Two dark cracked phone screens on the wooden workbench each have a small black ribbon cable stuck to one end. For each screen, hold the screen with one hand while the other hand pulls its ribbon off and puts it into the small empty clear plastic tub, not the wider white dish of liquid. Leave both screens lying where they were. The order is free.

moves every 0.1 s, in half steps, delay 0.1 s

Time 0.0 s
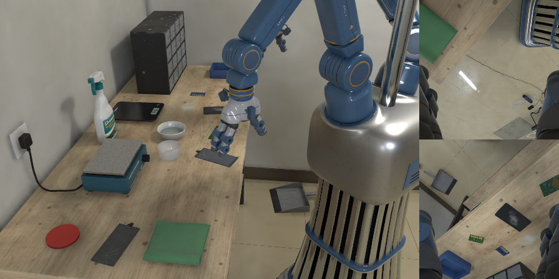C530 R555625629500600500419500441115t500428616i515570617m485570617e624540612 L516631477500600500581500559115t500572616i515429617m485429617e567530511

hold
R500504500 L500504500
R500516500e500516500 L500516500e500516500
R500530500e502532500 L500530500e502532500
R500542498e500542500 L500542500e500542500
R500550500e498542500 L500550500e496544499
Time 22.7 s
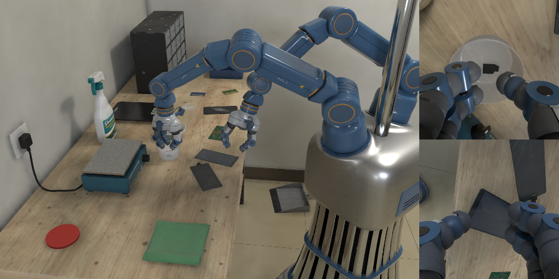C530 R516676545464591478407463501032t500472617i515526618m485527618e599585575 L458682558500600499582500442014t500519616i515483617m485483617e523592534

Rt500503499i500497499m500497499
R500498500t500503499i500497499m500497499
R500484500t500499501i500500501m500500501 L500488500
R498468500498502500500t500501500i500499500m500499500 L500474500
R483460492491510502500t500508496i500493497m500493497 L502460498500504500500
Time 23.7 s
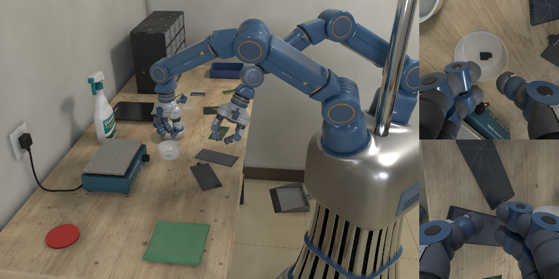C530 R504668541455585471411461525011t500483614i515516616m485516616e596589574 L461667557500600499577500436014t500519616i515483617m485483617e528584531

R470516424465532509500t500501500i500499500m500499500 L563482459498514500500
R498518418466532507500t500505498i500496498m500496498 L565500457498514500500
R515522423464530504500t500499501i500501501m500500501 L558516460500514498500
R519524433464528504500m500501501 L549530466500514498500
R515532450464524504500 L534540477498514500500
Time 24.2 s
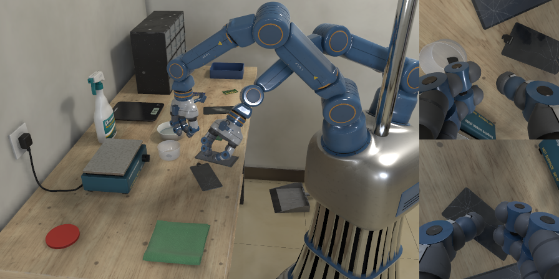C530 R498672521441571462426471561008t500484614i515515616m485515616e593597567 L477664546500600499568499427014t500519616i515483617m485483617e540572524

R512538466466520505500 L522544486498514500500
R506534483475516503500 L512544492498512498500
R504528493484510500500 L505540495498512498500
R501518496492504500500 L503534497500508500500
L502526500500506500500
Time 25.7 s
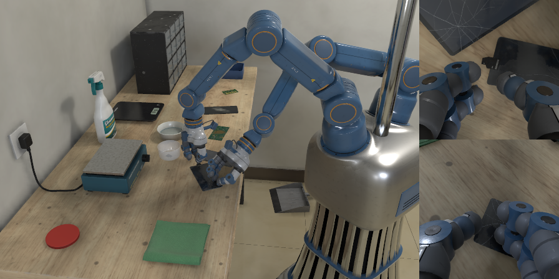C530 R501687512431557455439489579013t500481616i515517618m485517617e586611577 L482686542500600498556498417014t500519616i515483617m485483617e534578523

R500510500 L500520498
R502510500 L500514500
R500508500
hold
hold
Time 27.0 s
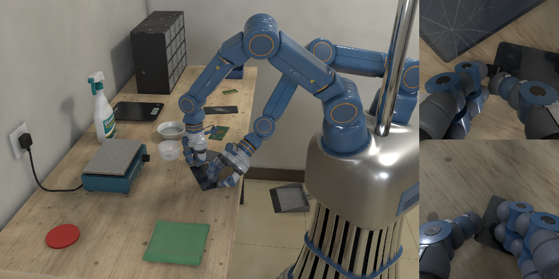C530 R501689512431556455440488579013t500481616i515517618m488517617e585613578 L482690542500600498556498417001t500514616i515490620m485490620e532580524

Lt500497498i500503499m500503499
R500508500m491502501 Lt500495496i500505498m500505498
Lt500494496i500505497m500505497
Rm491502501
Rm490502501 L502502498
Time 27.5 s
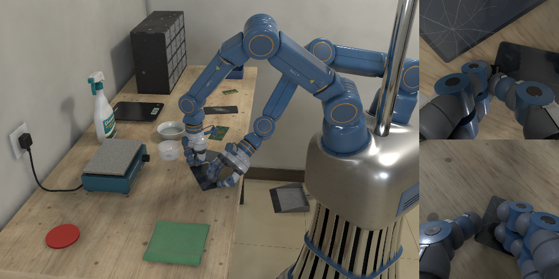C530 R501689512431556455440488579013t500481616i515517618m488517617e585613578 L482690542500600498556498418000t500510615i516493619m485495618e532580524

L502498498
Rm489503501 L500492500
Rm489503501 L499484504i499506497
Rm488503501 L499478504
Rm488503501 L500472502
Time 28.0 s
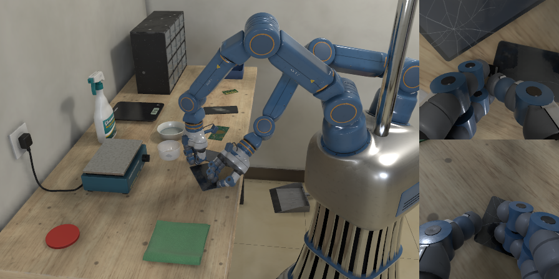C530 R501689512430556455440488579013t500481616i515517618m487517617e585613578 L482688542500600498556498417000t500509614i516491620m485496617e533579524

Rm487503501 L498468500
L498468500
L500480500
Rm487504501
hold
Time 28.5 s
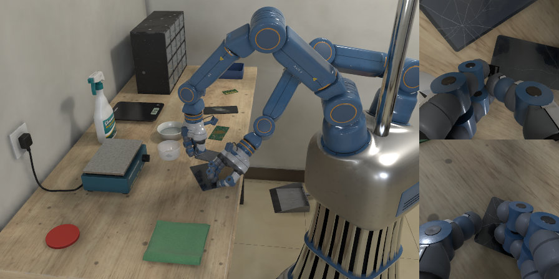C530 R501688512430556455440488579013t500481616i515517618m486517617e585613578 L482681542500600498556498418000t500509614i516491620m485496617e536575523

Rm486504500 L498500500
R502508502t500497500i500503500m486507500 L498498500
R502496502t500492500i500508500m486514500 L498486502
R505484505t500486500i500514500m487521499 L495474503
R512472519502500498500t500483500i500518500m490524498 L483466513
R519466533502500498500t500483500i500517500m496525497 L467468521500498500500
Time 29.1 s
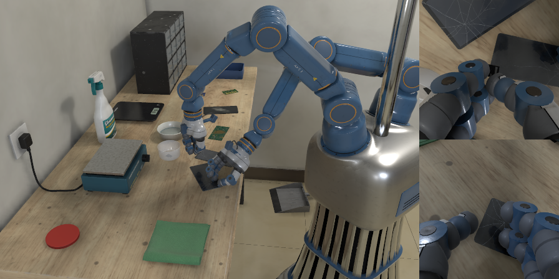C530 R501687512431557455439489579026t500475616i515523617m477526617e586610578 L482678543500600498556498417000t500509614i516491620m485496617e538574523

R530468548507498497500m506511500 L452478532
R538478558511494496500m509502501 L442488538502500500500
R539486562511494496500t500497500m508496502 L442496538502500500500
R540494560513494497500m506496501 L445500535502498500500
R535496555513492495500m504497501 L452506532
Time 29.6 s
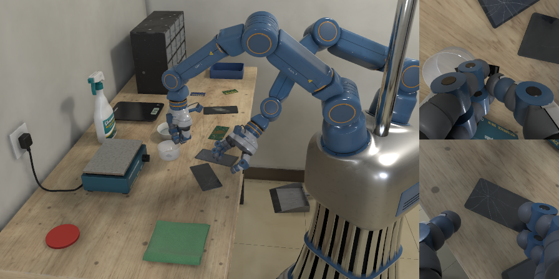C530 R510680526433561457437484576059t500459616i515539618m480542617e591597588 L469672551501600498557498418000t500509614i516491620m485496617e531580528

R530498548513492495500m503499500 L459510528
R528498541513492495500 L467514521
R525498534513492495500 L476518515502498500500e480532506
R519496527513492497500 L488520510
R514498520511494496500 L496520501
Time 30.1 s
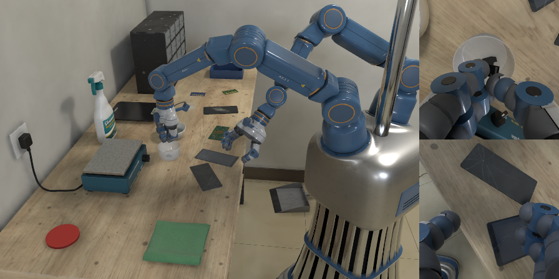C530 R518679539439569461431478569059t500459616i515539618m484540617e597589593 L458676558501600499558499419000t500509614i516491620m485496617e524590533

R508500512507496497500 L498512500
R503498505
hold
hold
hold
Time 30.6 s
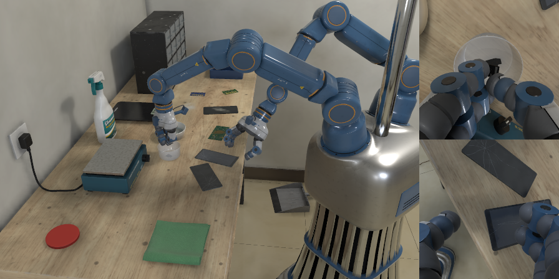C530 R520679542441572462428475565059t500459616i515539618m485540617e598586593 L457678559500600500558500419000t500509614i516491620m485496617e523592533

hold
L502512500t500498498i499505498m500501500
L504522501t500503500i499500499m500496501
L504516499t500508502i499494499m500490501
Lt500510502i499495496m500489499
Li500492498m500487501
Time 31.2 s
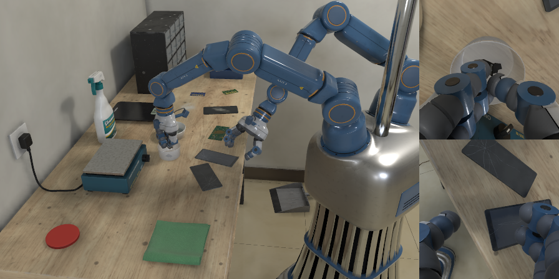C530 R520679542441572462428475565059t500459616i515539618m485540617e598586593 L458682559501600500558499419000t500511614i515492620m485494618e522593533

Li500491499m500492500
hold
hold
R505496515505496497500 L500480500t500502500i500496500m500497500
R511490533512492494500 L500460500t500507500i500492500m500492500
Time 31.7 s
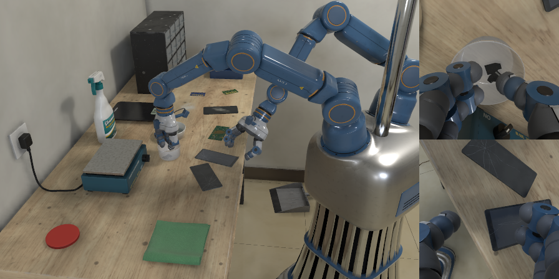C530 R520679542441572462428475565059t500459616i515539618m485540617e598586593 L458682559501600500558500419013t500519616i515484617m485483618e522593533

R518486549514490493500 L502452500t500513500i500487500m500487500
R523482563516490493500 L504458499t500517500i500483500m500483500
R526480576516490491500 L509474498500486500500t500519500i500481500m500481500
R528478584516488491500 L515492497502472500500t500520500i500479500m500479500
R530480587516486491500 L521498497502466500500t500520500i500479500m500479500
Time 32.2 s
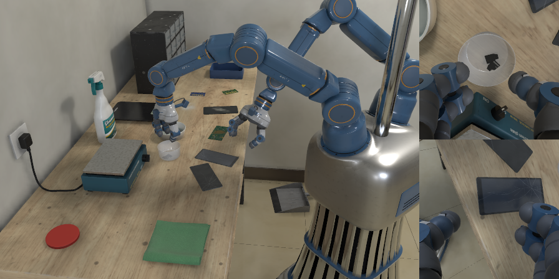C530 R525675556449580467421472555059t500459616i515539618m485540617e605579596 L459672559500600500562500421043t500534616i515469617m485469618e525588532

R532480587517486489500 L525500497500462500500t500520500i500479500m500479500
R531480589517486489500 L527498498500458500500t500519500i500479500m500480500
R530482587517486489500 L530498494500458498500t500519499i500480499m500479499
R530484585517486487500 L532498495500456498500t500514500i500484499m500484499
R529486582515486487500 L534498495502454498500t500508500
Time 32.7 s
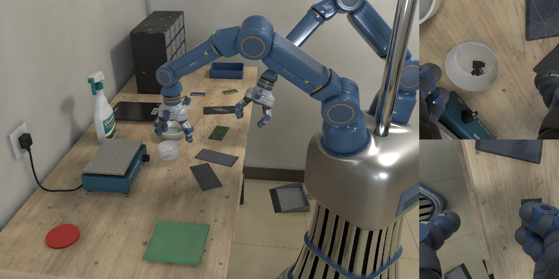C530 R533669581461588475412472539059t500459616i515539618m485540617e614573604 L465671558500600501586500449100t500562617i515440618m484440618e530582532

R526486576515484489500 L536500494502454498500t500504500
R523488569515486489500 L538500494500454500500t500502499
R520490558513486489500 L541500493500452498500
R518492547510486490500 L540502495500450498500
R512494538510488490500 L536504494500450498500
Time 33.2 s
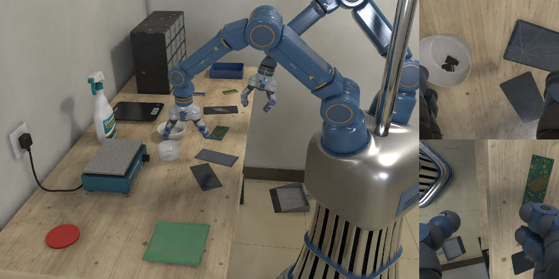C530 R540666601474595483405478523059t500459616i515539618m485540617e618571609 L476671556501600502600500492115t500571616i515429617m485429617e536575531

R510494529510490492500 L534506495500450498500
R505496515507494495500 L532510495500450498500
L530510494500452498500
L528512496500452498500
L524514495500452498500
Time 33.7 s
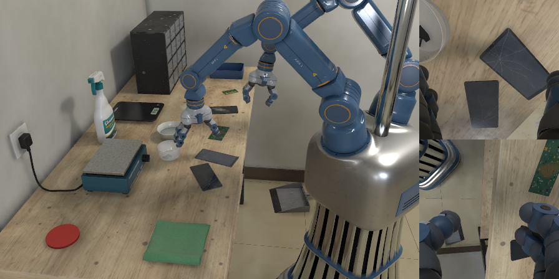C530 R542665608481597487403482514059t500459616i515539618m485540617e618571610 L485674555501600503592498539115t500571616i515429617m485429617e541571531

L521514497500454498500
L519516498500456498500
L517516498500458498500
L513516497500458498500
L511516498500460498500
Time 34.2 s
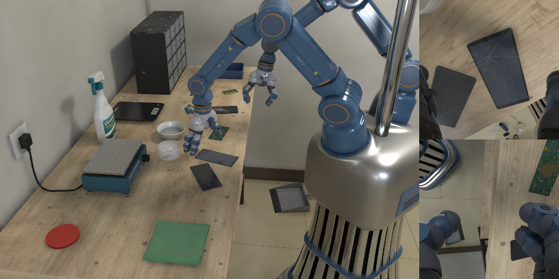C530 R542665607481597488403482514059t500459616i515539618m485540617e618571610 L490678554501600504567496574115t500571616i515429617m485429617e542570532

L506516499500464498500
L506514499500472498500
L506512499500480500500
L506510499500490500500e495502495
L504508499e495504493
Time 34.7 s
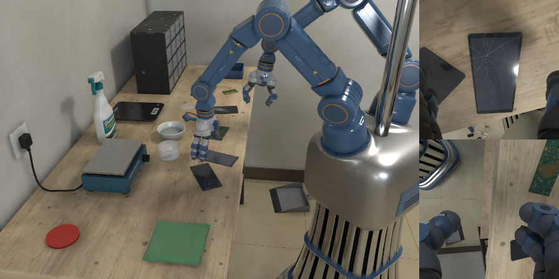C530 R542665607481597488403482514059t500459616i515539618m485540617e618571610 L493682554501600504541495591115t500571616i515429617m485429617e541571534

L502506498e498502498
hold
hold
hold
L500512498
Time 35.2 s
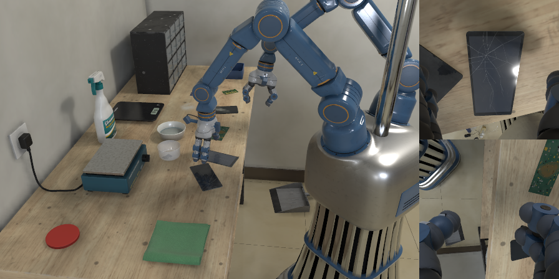C530 R542665607481597488403482514059t500459616i515539618m485540617e618571610 L493684554502600504540495591115t500571616i515429617m485429617e540571534

L500524500500498500500
L500528500
L500524500
L502518498
L502512498
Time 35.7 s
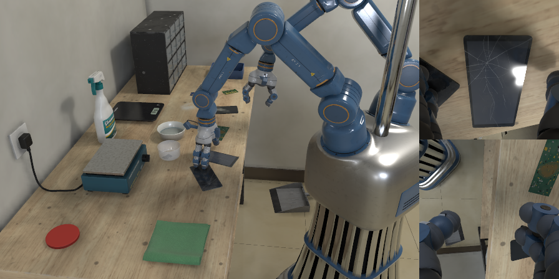C530 R542665607481597488403482514059t500459616i515539618m485540617e618571610 L493690554502600504539495592115t500571616i515429617m485429617e537574535

L500508500
hold
L500506498
Li500501501
Lm501501501
L493504494
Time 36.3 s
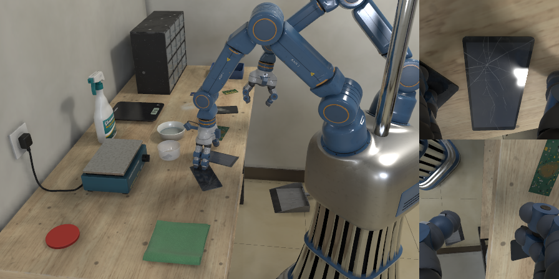C530 R542665608480597487403482514059t500459616i515539618m485540617e618571610 L493690554501600503539497592115t500571616i515429617m484429617e537574536

L486506491
L478506489505504497500
L471506485504508499500m502501500
L464506479502514498500i502501501
L461506475502518498500
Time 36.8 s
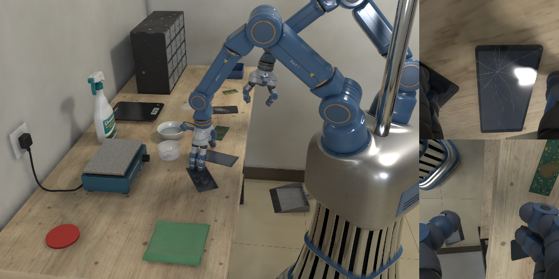C530 R542665607480597488403482514059t500459616i515539618m485540617e618571610 L489690552501600503541496591115t500571616i514429617m483429618e535576535

L457506472504518499500
L455506471504520499500m503500500
L454508469502522498500i502501500
L452508467502522498500
L453508463502520498500
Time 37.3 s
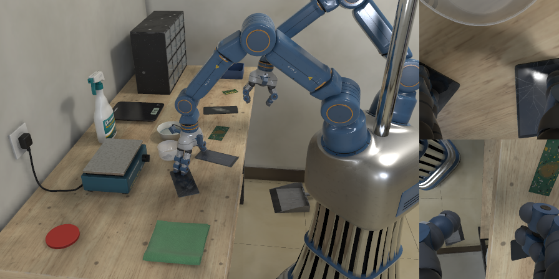C530 R542665607480597488403482514059t500459616i515539618m485540617e618571610 L478690545502600503556497583115t500571616i515429618m485430618e530581532

L456508457502520498500i502501499m502499499
L460506452503520497500
L465506447503520497500m501498499
L470508442502522498500m500497499
L475508437502522498500i499499500
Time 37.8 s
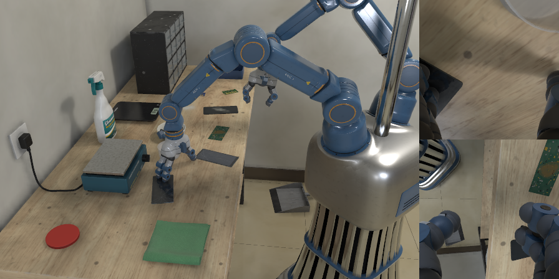C530 R542665608480597487403482514059t500459616i515539618m485540617e618571610 L466690534502600502571497571115t500571616i517431617m486431617e526588527

L480506434503520497500m499497499
L483506431503518497500
L488508428502520498500m498498500
L492508426502520498500i498501501
L494506425501520496500
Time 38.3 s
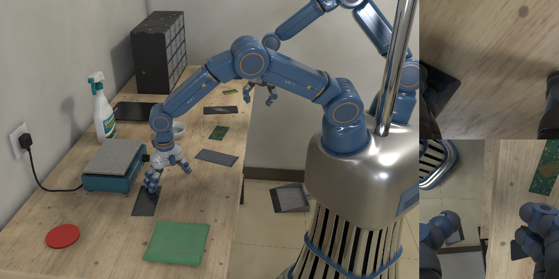C530 R542665608480597487403482514059t500459616i515539618m485540617e618571610 L461690517502600502583497556115t500571616i517429616m487429617e524593519

L494506427501518496500i497502502m497500500
L492508428500516498500m497501500
L492508428500512498500i498503502
L491508432501506496500i498504501
L488508436m497502500
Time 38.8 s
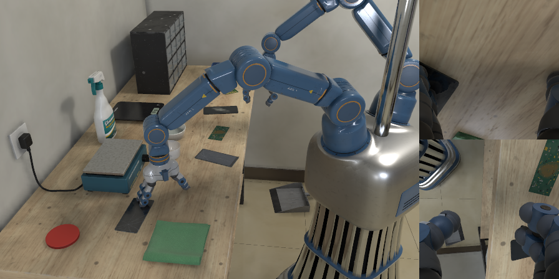C530 R542665608480597487403482514059t500459616i515539618m485540617e618571610 L458690498502600501591498541115t500571616i515428617m486428617e523598510

L487508438
L489508438
L490508442
L492508447
L492508453
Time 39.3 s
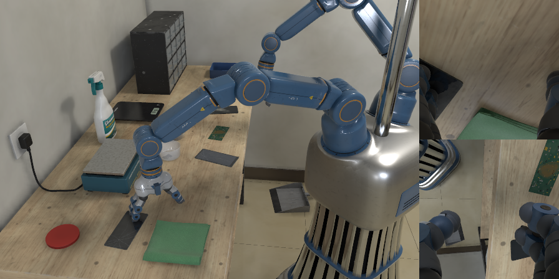C530 R542665608480597487403482514059t500459616i515539618m485540617e618571610 L455690482502600501592498540115t500571616i515431618m485430617e521607504

L493508459i498500500
L496508464m498500501
L497508469
L497508475i498500500m499500501
L500508482i499500500
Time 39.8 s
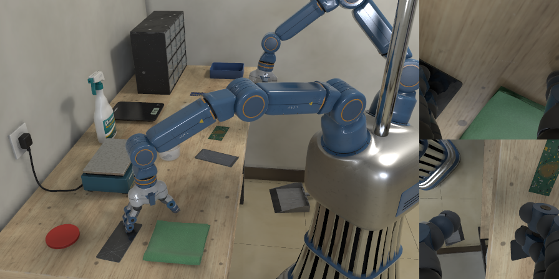C530 R542665608480597487403482514059t500459616i515539618m485540617e618571610 L452690472502600501591498540115t500571616i515430617m484429617e520616499

L503508488
hold
L504508499i499500501m500502500
hold
L504506499
